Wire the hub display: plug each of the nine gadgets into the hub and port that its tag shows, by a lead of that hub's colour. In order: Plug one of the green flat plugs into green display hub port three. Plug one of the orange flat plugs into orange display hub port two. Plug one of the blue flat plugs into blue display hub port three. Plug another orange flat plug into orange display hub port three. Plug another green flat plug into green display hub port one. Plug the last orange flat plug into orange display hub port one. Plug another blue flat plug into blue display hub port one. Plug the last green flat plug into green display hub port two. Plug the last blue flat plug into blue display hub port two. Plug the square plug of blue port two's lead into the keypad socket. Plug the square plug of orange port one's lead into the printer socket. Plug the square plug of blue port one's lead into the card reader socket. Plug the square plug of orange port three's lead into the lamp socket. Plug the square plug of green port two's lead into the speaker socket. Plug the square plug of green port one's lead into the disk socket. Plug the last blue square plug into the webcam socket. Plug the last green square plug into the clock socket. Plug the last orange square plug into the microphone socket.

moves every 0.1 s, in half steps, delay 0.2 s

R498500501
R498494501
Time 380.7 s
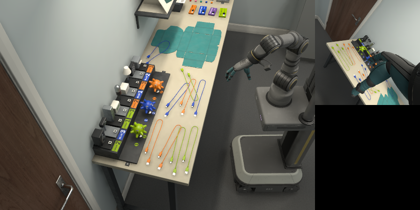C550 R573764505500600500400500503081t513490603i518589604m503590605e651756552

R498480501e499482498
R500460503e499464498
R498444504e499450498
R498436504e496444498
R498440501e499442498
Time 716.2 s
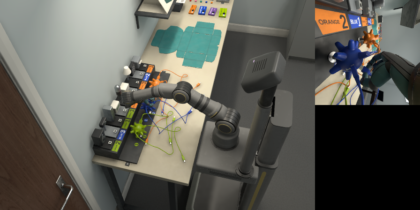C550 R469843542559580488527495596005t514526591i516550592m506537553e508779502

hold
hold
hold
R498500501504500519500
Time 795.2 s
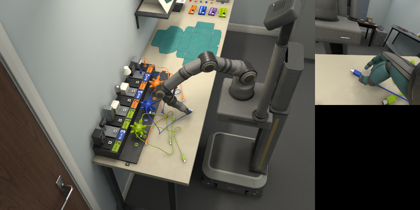C550 R516862539538587530562500421014t513520604i513557605m505536562e542775550

R507516507
Rt500502500i499498500
R502504503t500504500i499496500
Ri500496500
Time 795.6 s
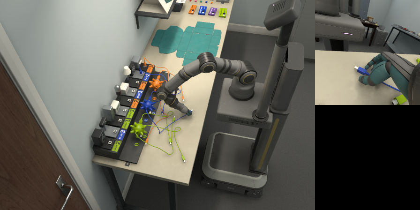C550 R518867541538587530562500421014t513520604i513557605m505536562e541777550

R500504503t500504500i500495500
Rt500503500i501494500
R498504504500500500500t500503500
Rt500503500i501493499
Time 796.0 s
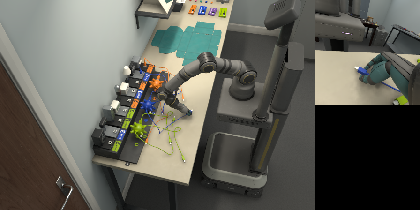C550 R519867541538587530562500421010t513524604i513555606m505536562e541777550

Rt499503500i500493499
Rt499503500i500494500
Ri500496499
Rt501511496i502489495m500500498
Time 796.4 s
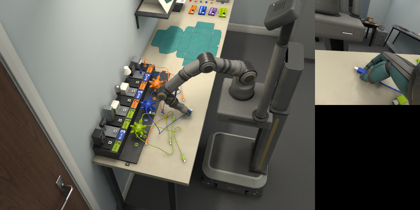C550 R518867541538587530562500421004t514527604i514550606m505536562e541777550

Rt501519493i503482491m500500497
R501502502t501520492i503481491
R503498500t501520492i502481491m500500497
R503492500
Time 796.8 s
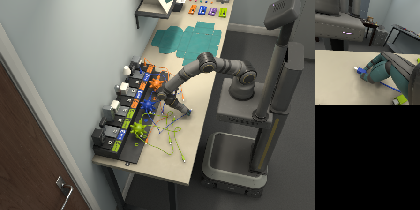C550 R518867541538587530562500421002t514528604i515548605m505536561e541777550

R501480502t502520492m500500497
R501466502t503517494i503484493e511482495
R500446503t503511497i502490497m500500497
R500430500t502509497i500492497
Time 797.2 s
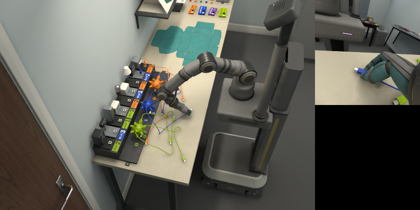C550 R518866541538587530562500421001t512529604i513547605m505537557e542776550

R500430500t503508498m500500498
R501442502m500501498
R501462502
hold
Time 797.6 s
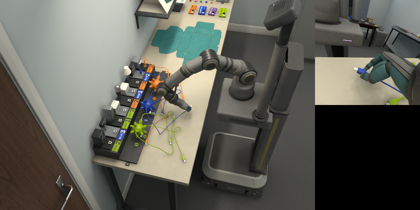C550 R518857541538588530562500421002t513529604i514549605m505537554e545771550

hold
hold
hold
R498468504504504502500
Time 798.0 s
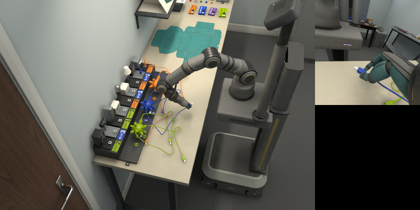C550 R518853541538587530562500421003t514528604i513548605m505538553e547769550

R492432506511510505500
R483384510524524512500
R473352514539540519500t500511497i501491497
R467330516549556526500t500513496i502488496
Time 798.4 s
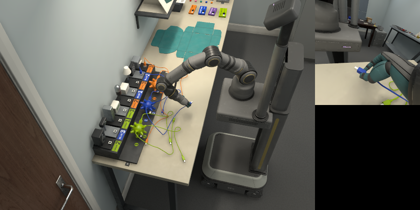C550 R518847541538587532560504420003t514528604i513548605m505538553e548767551

R463324520554568533500t501515495i503486495
R458326521553578536500t501516494i503483493
R450338526551584540500t502518493i503482492e550466498
R431364538547588540500t503520491i503480490
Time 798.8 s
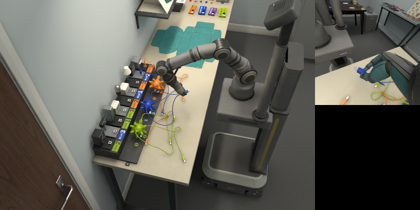C550 R512821544536583543532532411002t513529604i515548606m505538553e558757551

R409392549541590542500
R388428560533592545500i504480491
R376458568528592549500t502520492
R368480574520594552500
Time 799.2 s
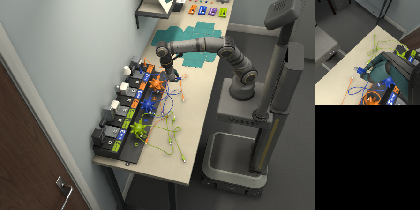C550 R501800550540580545480555419001t514529604i513548605m505538553e563754551

R365492576514594554500
R362498578507592557500
R361506581501590559500
R361526581495588561500
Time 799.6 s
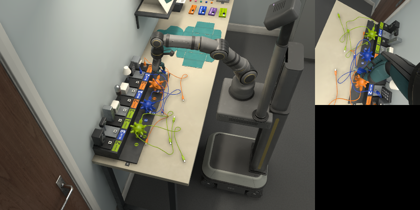C550 R481796560538586534431551449001t513529604i513548605m505538553e557758553

R367550579489584563500
R386580568483576562500
R408606557481566559500
R427632546477558554500e500502480
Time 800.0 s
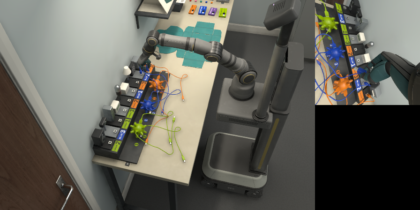C550 R459801571521596518403523489001t513529604i513548605m505538553e550764556

R441650541478550551500e490514483
R450656534481540541500
R461648528485530531500
R470626520491518519500
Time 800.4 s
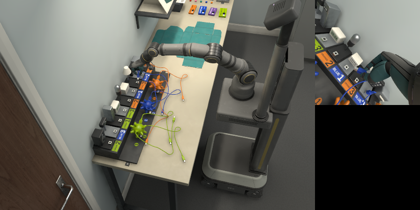C550 R446820578496600503402495518001t513529604i513548605m505538553e550765554

R478600514
R486566508
R492540506t501513495i502486494
R497520502t501508498i502491497
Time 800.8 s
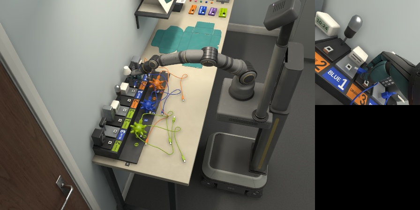C550 R441839581486599499405487529001t513529604i513548605m505538553e545771554

hold
hold
Rt501509497
hold
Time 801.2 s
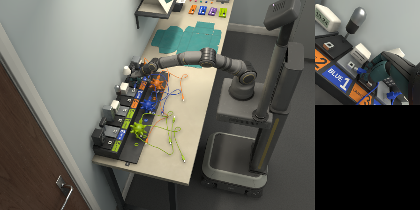C550 R440843581485599499405486529002t513528604i514548605m505538553e543773555

hold
R497502500t501508498i500493498
R495506496t501507498
Rt501506499i500494498
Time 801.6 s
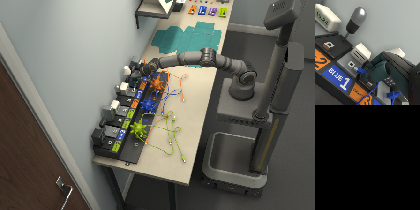C550 R440843581485599499405486529002t513528604i514548606m505538553e543773555

R498504497t501505499m500500501
R500498497i501494498
R500492497i501495498m500500502
R502490496t500505498
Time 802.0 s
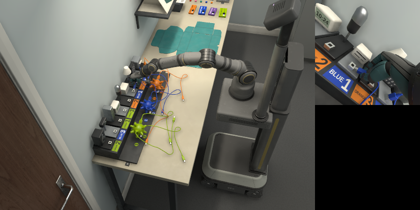C550 R439844580485599499405486529003t514528604i513549606m505538553e542774555

R501488494
R500488493
R499488491t500504499m500500501
R499488491
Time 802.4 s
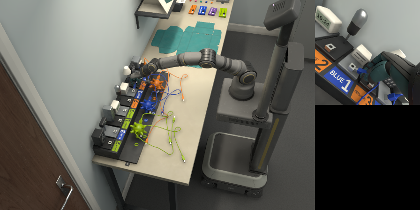C550 R439843579485599499405486529003t513528604i513549605m505537555e543774554

R499490491
R499490491i501495499
R497492490
R499492488
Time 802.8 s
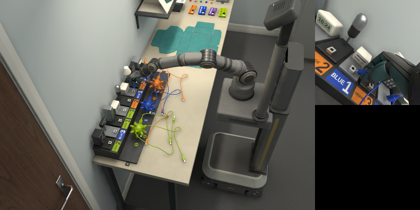C550 R439841578485599499405486529003t513528604i513549605m505537556e543773553

R499494488
R497494490
R497494490
hold
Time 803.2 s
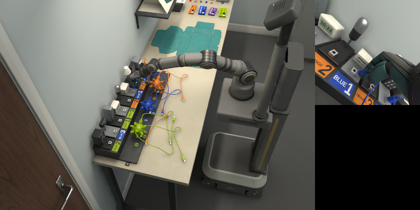C550 R439840576485599499405486529003t513528604i514549606m505537556e543773552

hold
hold
hold
R501494504t501506499i501493498
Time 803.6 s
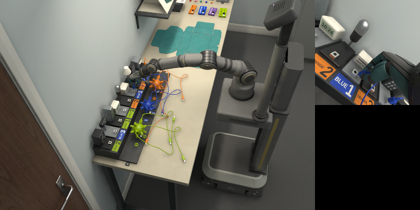C550 R438839575485599499405486529003t512528604i514549606m505537556e543774551

R503490508t501507498i501492497
R501482502502506503500m500500499
R501478492504512505500i501492497
R498482484505514506500t501508498m500500498
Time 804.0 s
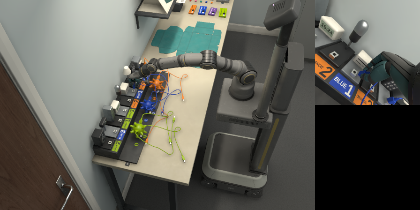C550 R438839575485599499405486529003t512528604i514548605m505537556e543773551

R498488484502512506500
hold
R500498497501504502500
hold
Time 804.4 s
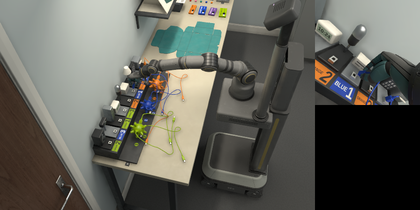C550 R438836573482598502408483535003t512528604i514548605m505538554e544773547

hold
hold
hold
R500504500500506500500
R499506498500510500500
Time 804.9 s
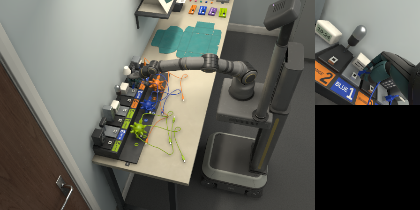C550 R438836573482598503408482536003t512528604i514548605m505538554e545774545

R498508497500510500500
R499508498500508500500
R500508500
R500508503
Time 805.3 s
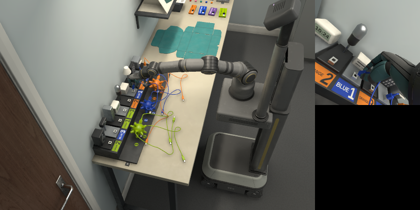C550 R438837573482598504410482540003t512528604i514548605m505538554e544775544

R500506503500500497500
R500504503504498495500
R502502499514498492500
R503502498525500490500
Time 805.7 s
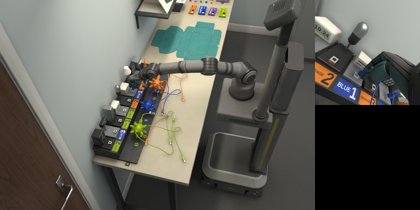C550 R438838572483598504410483541003t512528604i514548605m505538554e544776543

R501502492532504486500
R500502490535510487500t501509497i501491497
R500502490533504491500t502511497i502489496m500500499
R500502490528494494500t502513496i502487495
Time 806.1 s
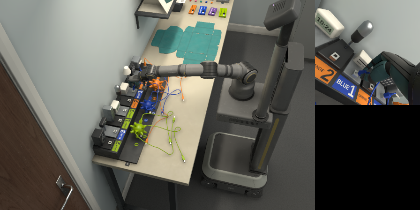C550 R438839572489598516409483539003t512528604i514548605m505538554e543780539

R500502493524484495500t502514496i502486495
R499504496521482495500t502515495i502484494
R498504494518492494500t502516494i503483493
R495506494515502494500
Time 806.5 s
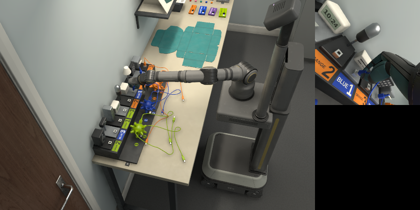C550 R438839571492595531408481534002t512528604i513548605m505538553e543785534

R493506493514510495500
R493508493512510496500
hold
hold
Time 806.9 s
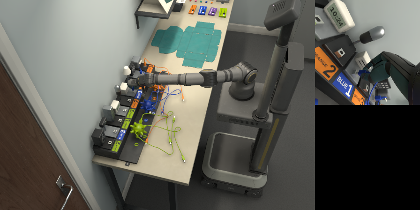C550 R437839570494592539407481532001t512529604i516548606m505537553e542788533

hold
hold
R500506503
hold
hold
